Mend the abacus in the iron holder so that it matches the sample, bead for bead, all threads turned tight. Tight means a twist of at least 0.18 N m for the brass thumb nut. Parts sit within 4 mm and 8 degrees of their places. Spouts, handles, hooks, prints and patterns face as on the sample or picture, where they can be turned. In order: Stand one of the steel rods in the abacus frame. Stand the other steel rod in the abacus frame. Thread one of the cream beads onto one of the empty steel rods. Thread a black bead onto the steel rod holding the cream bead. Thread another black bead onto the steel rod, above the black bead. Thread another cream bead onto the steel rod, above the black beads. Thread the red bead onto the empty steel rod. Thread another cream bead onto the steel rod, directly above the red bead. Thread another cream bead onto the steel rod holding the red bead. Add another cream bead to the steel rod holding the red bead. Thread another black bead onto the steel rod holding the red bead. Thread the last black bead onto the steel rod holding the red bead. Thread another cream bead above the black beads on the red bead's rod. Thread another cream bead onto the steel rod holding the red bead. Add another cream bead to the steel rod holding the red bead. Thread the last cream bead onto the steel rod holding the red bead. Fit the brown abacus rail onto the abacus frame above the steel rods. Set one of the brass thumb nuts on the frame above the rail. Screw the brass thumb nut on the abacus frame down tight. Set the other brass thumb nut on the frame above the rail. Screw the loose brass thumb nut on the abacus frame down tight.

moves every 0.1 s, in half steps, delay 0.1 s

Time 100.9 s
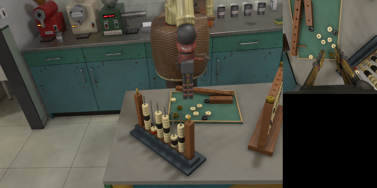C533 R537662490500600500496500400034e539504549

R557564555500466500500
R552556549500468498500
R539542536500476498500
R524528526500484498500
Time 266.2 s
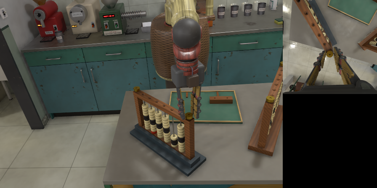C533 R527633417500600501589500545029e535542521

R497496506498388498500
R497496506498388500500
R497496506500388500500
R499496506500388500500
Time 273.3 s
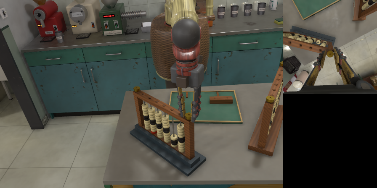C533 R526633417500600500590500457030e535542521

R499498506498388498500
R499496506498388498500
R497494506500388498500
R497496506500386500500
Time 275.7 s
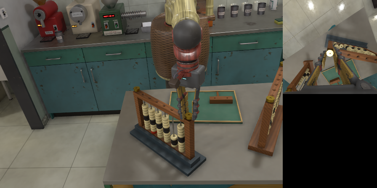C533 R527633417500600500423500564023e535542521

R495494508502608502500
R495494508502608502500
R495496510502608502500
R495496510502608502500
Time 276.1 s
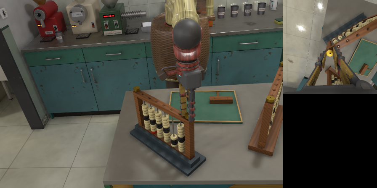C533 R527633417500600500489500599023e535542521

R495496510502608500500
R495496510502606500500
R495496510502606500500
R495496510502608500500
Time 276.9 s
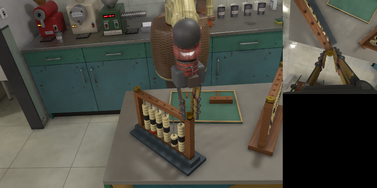C533 R527633417500600500600500505023e535542521

R495496510502606502500
R495496508502606502500
R495496508500608502500
R495494508500608502500
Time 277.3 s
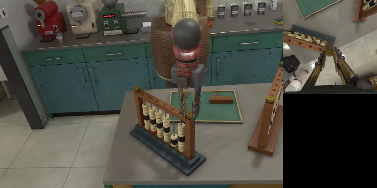C533 R527633417500600500576500435023e535541521

R495494508500608500500
R497494506502608500500
R497494506502608502500
R497494506502602502500
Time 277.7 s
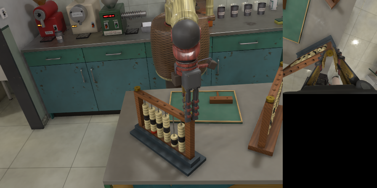C533 R527633417501600500509499400023e535541521

R499492506502582502500
R499492506500562500500
R499492506500552500500
R499492506500548500500
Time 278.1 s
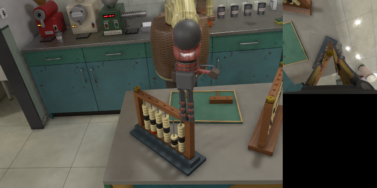C533 R526633417500600500455499411023e535541522

R499494506500548500500
R499494506500548500500
R499492506500548500500
R497492506500544500500
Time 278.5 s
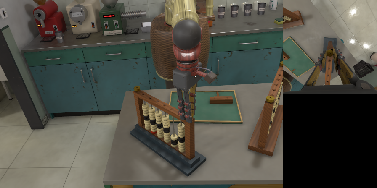C533 R527634417500600500430500429023e535541522

R497492506500528500500
hold
R499494506500502500500
hold
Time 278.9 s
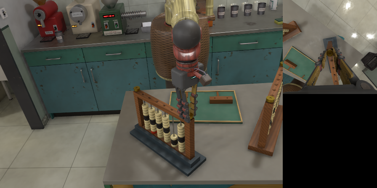C533 R526633417500600500417500445023e535541522

R499494506500504500500
R499494506500518500500
R497494506500536500500
R497494506500546500500
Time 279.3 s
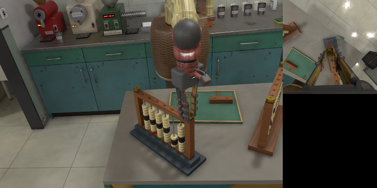C533 R527633417500600500414500450023e535541522

R497492506500546500500
R499494506502530500500
hold
R499494506500502500500
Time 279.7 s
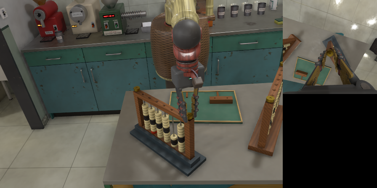C533 R527633417500600500403500476023e535542521

hold
hold
hold
R497494506
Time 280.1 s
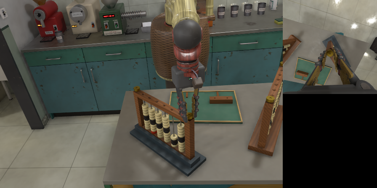C533 R527633417500600500403500477023e535541521

hold
R495492506
hold
hold
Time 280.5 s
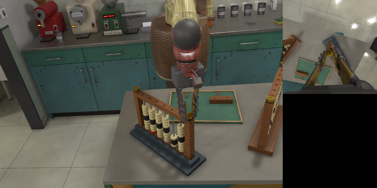C533 R526633417500600500403500477023e535542521

hold
R499494506500500500510
R499494506500500500506
hold
hold
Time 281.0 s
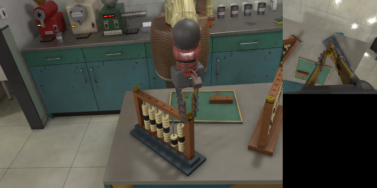C533 R526633417500600500403500477023e535542521

hold
hold
hold
hold
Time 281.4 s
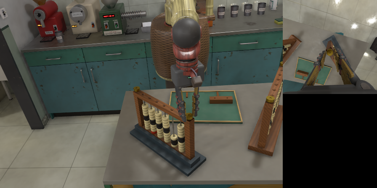C533 R526632417500600500403500477029e535542521

hold
hold
hold
hold
hold
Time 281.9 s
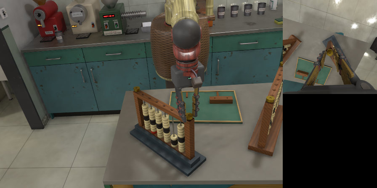C533 R526633417500600500403500477029e535542521

hold
R499498506
hold
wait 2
R500496504500454500500
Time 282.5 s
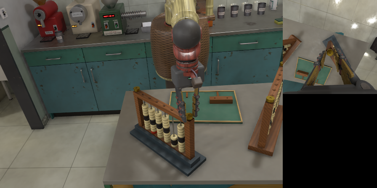C533 R526633417500600500403500477029e535542521

R498496504500408500500
R499498506498388500500
R499498506498388498500
R499496506500386498500
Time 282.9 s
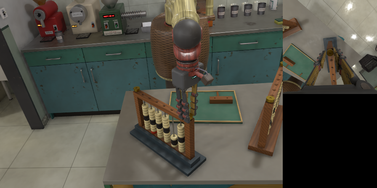C533 R527633417500600500434500425029e535541521

R497494506500386498500
R497496506500386498500
R497496506498386500500
R499496506498384500500
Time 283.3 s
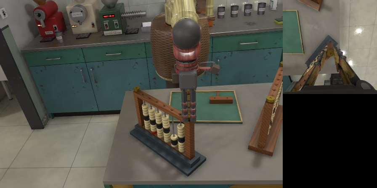C533 R526633417500600500510500401029e535542521

R499496506500392498484
R500496504500428498500
R498498504500466500500
hold
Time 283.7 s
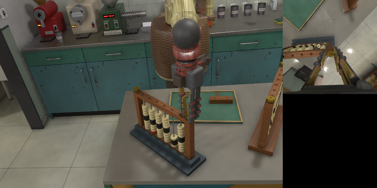C533 R526633417500600500567500426029e535542521

hold
hold
R497496508
hold
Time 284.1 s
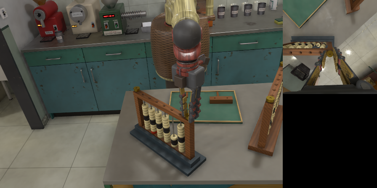C533 R527633417500600500569500427024e535542521

hold
R497496508500520500500
R497496508500540500500
R497496508500550500500
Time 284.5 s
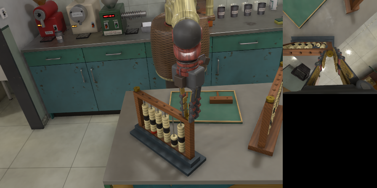C533 R527633417500600500566500425023e535542521

R495496508500548500500
R495496508500532500500
hold
hold
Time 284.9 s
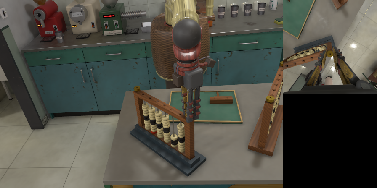C533 R527633417500600500541499409024e535541521

R497496508500500500500
hold
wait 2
R495496506500500500511
hold
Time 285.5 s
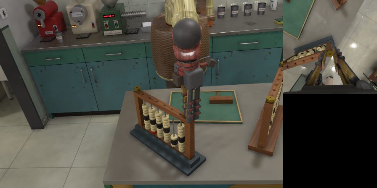C533 R527633417501600500542499409024e535541521

hold
hold
hold
hold
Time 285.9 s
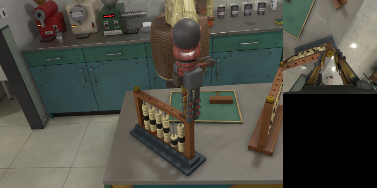C533 R527633417501600500542499409034e535541521

hold
hold
hold
R497470506500504500500
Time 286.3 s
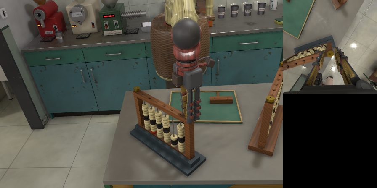C533 R527633417501600500542500409035e535542521

R497440510
R498418528
R501420552
R503434575
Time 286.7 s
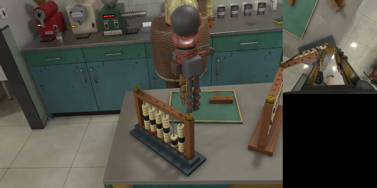C533 R527620422500600499540499408035e535528527

R504454587
R504470589
R503472581
R502478564
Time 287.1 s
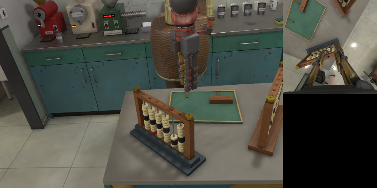C533 R528613437500600499540499408035e536512537

R500484546
R500492526
hold
hold
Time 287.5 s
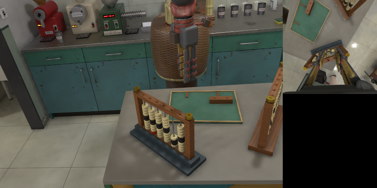C533 R529611445500600499540499408035e536503544

hold
hold
hold
hold
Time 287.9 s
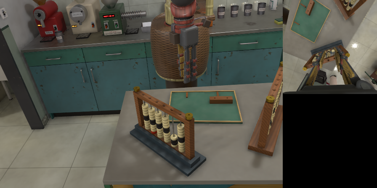C533 R529611445500600500540500408035e536503544

hold
hold
hold
hold
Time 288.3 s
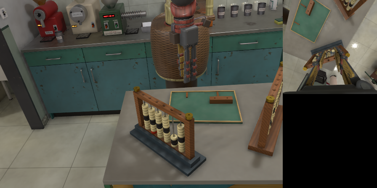C533 R529611445500600500540500408035e536503544

hold
hold
hold
hold
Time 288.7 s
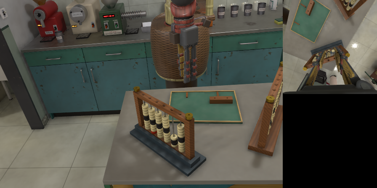C533 R529611445500600500540500408035e536503544

done
